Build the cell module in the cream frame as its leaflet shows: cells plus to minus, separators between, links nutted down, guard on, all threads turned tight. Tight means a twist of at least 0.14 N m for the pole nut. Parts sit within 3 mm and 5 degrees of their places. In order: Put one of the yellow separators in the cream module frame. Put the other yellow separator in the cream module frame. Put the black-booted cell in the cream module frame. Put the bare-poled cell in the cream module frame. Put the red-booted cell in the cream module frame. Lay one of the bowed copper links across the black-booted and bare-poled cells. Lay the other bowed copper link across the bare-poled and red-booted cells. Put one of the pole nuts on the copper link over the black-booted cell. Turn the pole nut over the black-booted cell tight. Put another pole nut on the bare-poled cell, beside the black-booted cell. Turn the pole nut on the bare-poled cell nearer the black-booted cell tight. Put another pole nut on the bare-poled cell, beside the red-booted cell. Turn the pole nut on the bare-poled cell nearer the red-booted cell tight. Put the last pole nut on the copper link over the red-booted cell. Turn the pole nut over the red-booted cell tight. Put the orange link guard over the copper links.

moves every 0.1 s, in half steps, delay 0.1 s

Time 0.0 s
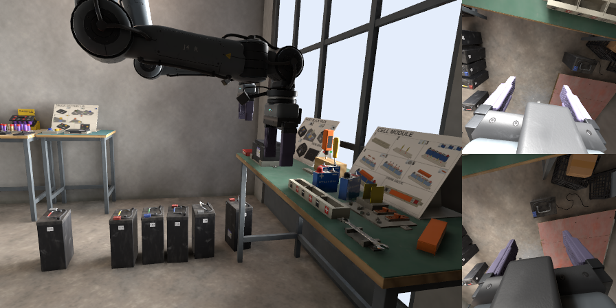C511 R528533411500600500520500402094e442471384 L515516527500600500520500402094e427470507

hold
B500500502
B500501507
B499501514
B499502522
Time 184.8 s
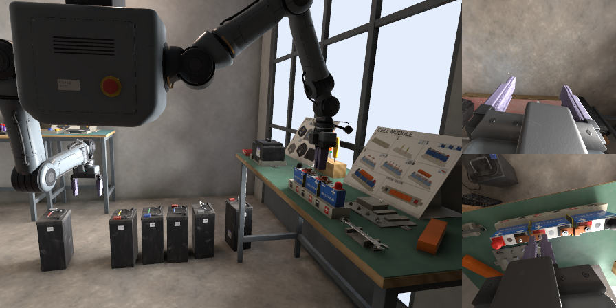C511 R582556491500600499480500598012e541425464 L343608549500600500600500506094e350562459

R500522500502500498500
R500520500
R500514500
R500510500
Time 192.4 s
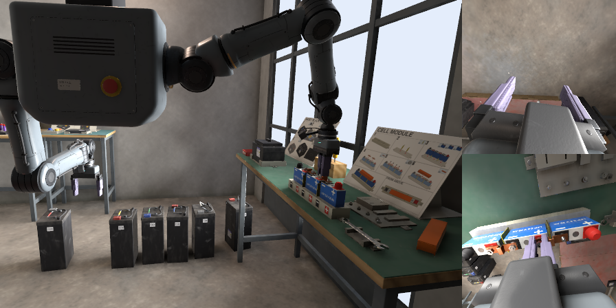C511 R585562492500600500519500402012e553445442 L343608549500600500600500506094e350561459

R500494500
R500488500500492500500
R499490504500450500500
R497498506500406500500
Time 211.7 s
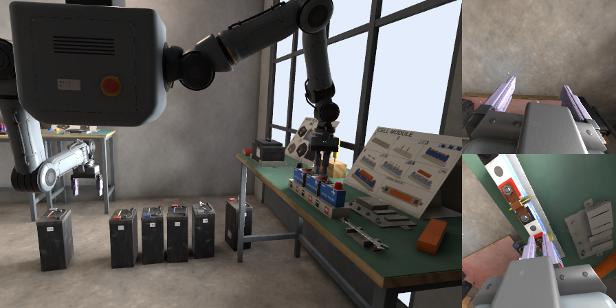C511 R583560493500600500599500513016e549436451 L343608549500600500600500506094e350561459

R494500497500384502500e485474534
R495500495500384502500
R495500495502384500500
R497500493502384500500
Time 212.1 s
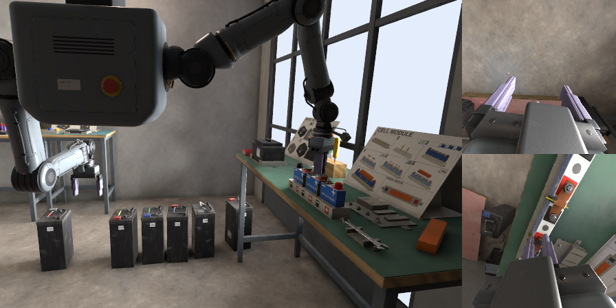C511 R582560493500600500552500585016e546431458 L343608549500600500600500506094e350561459

R499500492500384500500e482482538
R499500494500392500500e484484540
R498508498500434500500
R500514500
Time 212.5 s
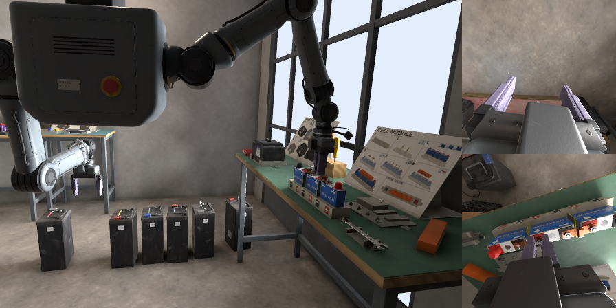C511 R581561491500600500481500598016e544428465 L343608549500600500600500506094e350561459

R500512500
R500504498500500500484
R500500500
hold
hold
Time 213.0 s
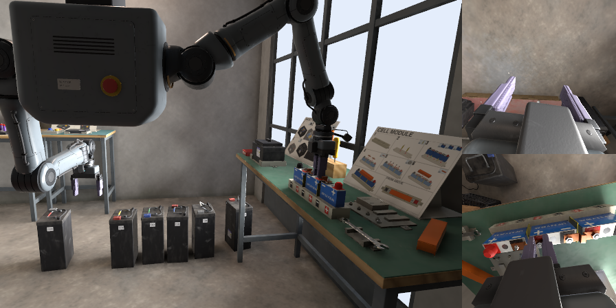C511 R581562491500600500480500598016e544429465 L343608549500600500600500506094e350561459

hold
hold
R500500502500508500500
R499500504500550500500
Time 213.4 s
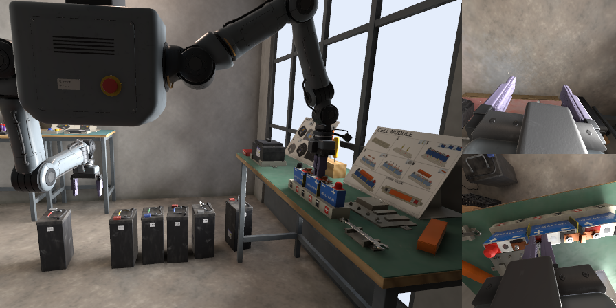C511 R581562491500600499481501598012e544429465 L343608549500600500600500506094e350561459

R501500506502594500500
R503500508502612500500
R503500507500616500500
R505500507500616500500e512518471
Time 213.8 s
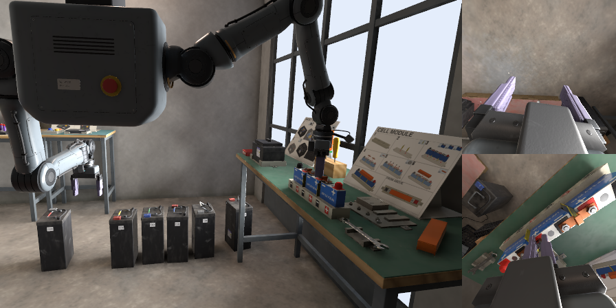C511 R582562492500600500549500587012e548433457 L343608549500600500600500506094e350561459

R507500505500616500500
R508500503500616500500
R508500503500616498500
R508500501500616500500
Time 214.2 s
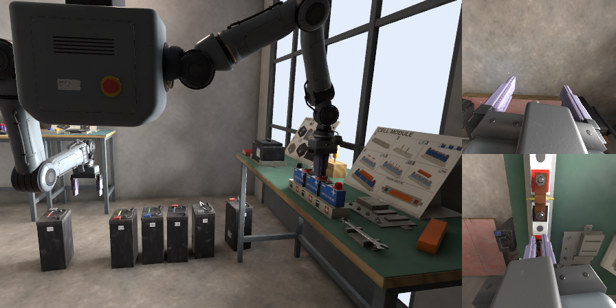C511 R583562493500600500599500516012e551438451 L343608549500600500600500506094e350561459

R508500499500616500500
R507500497500616500500
R507500497500616500500e507518481
R505500495500616500500
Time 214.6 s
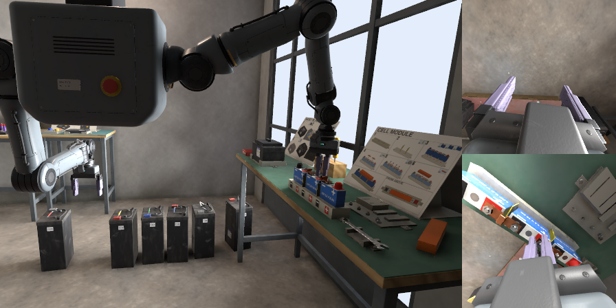C511 R585562493500600500574500432012e553443445 L343608549500600500600500506094e350561459

R503500494500608500500
R503500496500566500500
hold
hold
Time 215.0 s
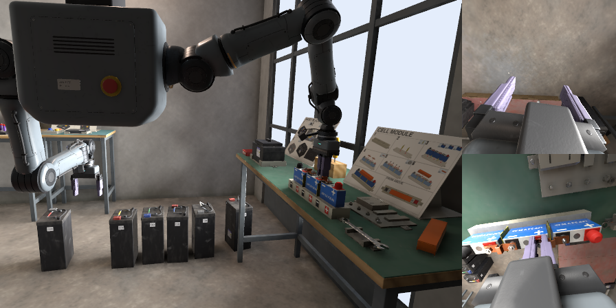C511 R585562492500600500520500402012e553445442 L343608549500600500600500506094e350561459

R500500500500500500500
hold
R500500500500500500510
R500500500500500500504
hold
R500492500
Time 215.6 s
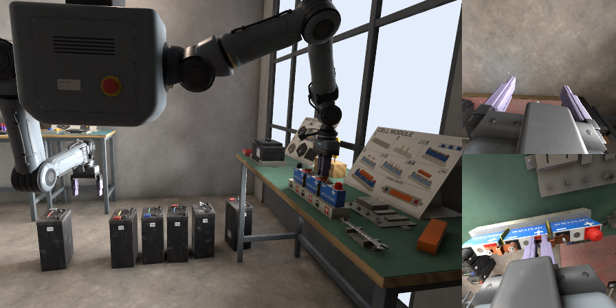C511 R585562492500600500520500402015e553445442 L343608549500600500600500506094e350561459

R500484502500492500500
R499486504500450500500
R497496506500406500500
R495500507500388500500
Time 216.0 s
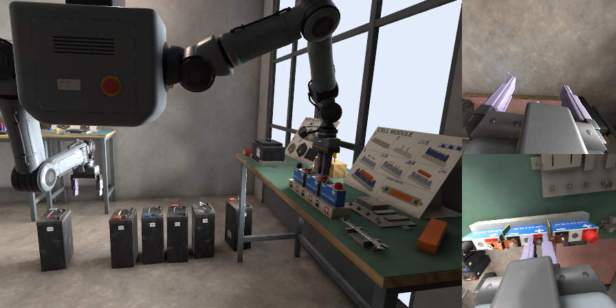C511 R585560492500600500545500411016e552442443 L343608549500600500600500506094e350561459

R493500505500384500500
R493500503500384500500e490474531
R494500501500384500500
R492500501500384500500
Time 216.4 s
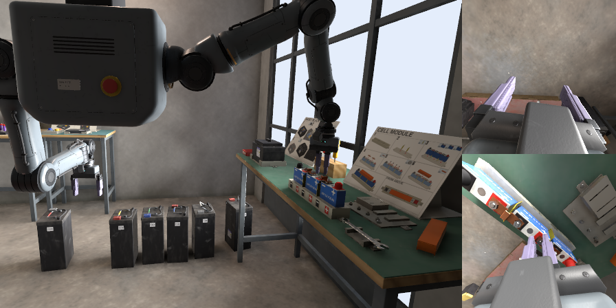C511 R584560493500600500598500479016e550437450 L343608549500600500600500506094e350561459

R492500499500384500500
R494500497500384500500
R495498495500384500500e483474534
R495500495500384500500
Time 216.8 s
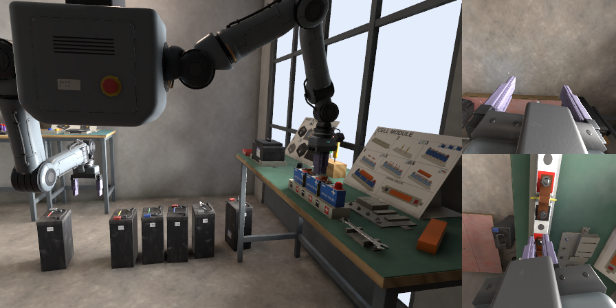C511 R582560493500600500577500563016e547432456 L343608549500600500600500506094e350561459

R497500493500384500500
R499500494500384500500
R499500494500392500500
R499510496500434500500
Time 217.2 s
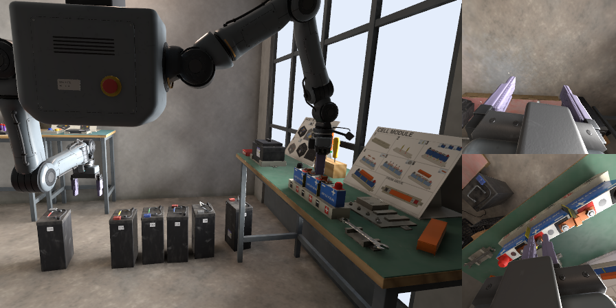C511 R582560492500600499499501600016e544428464 L343608549500600500600500506094e350561459

R500516498502478500500
R500512498
R500504500500502500484
hold
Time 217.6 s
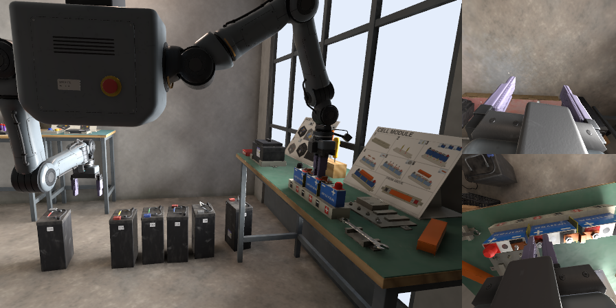C511 R581562491500600500480500598016e545430464 L343608549500600500600500506094e350561459

hold
hold
hold
hold
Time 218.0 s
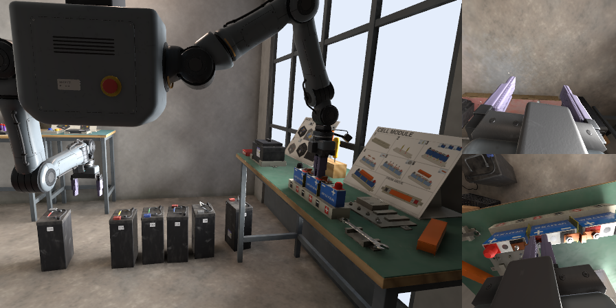C511 R582562491500600500481500598012e545430464 L343608549500600500600500506094e350561459

R500500502500508500500
R499500504500548500500e503504490
R501500506500594500500
R501500508500612500500
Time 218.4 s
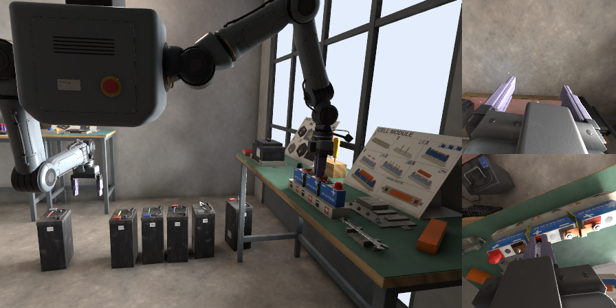C511 R582562492500600500518500598012e546431462 L343608549500600500600500506094e350562459

R503500507500616500500
R505500507502616500500
R507500505500616500500e514520472
R507500505500616500500e511518477
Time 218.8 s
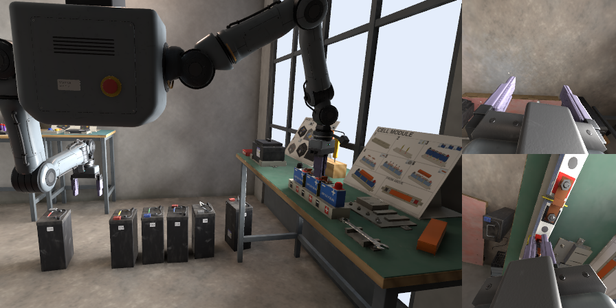C511 R582562493500600500588500547012e549435454 L343608549500600500600500506094e350561459

R508500503500616500500
R508500501500616500500
R508500499500616498500
R507500497500616500500
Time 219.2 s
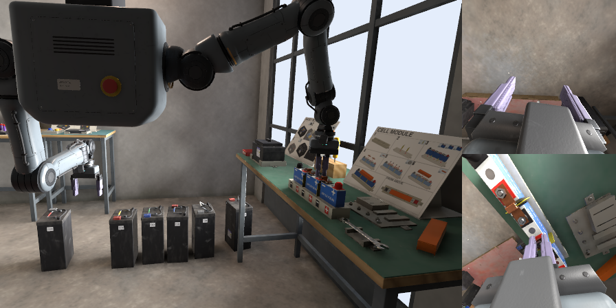C511 R584562493500600500592500461012e552441448 L343608549500600500600500506094e350561459

R507500497500616500500
R505500495500616500500
R505500495500606500500
R503500496500566500500
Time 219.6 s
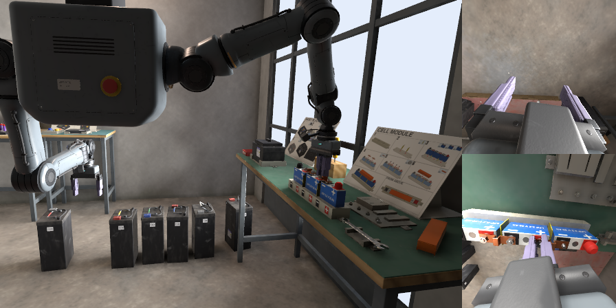C511 R585563492500600500530500405012e553446443 L343608549500600500600500506094e350561459

hold
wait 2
R502500500500500500510
R502500500500500500504
R500494500
